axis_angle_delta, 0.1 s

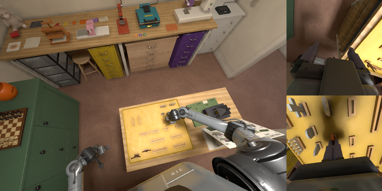R 253 -290 72, 0 0 -100, -98 20 0, 5. L 240 300 158, 0 0 -100, 7 -100 0, 93. Base. Head -23 69. Camera 211 -22 1051, 33 -14 -93, -39 -92 0

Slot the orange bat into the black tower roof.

right position: 0.0 -0.2 5.0; rotation: -0.12 0.98 0.13 0.1; gripper: 0.0
left position: 0.0 0.0 0.0
base: 0.0 0.0 0.0
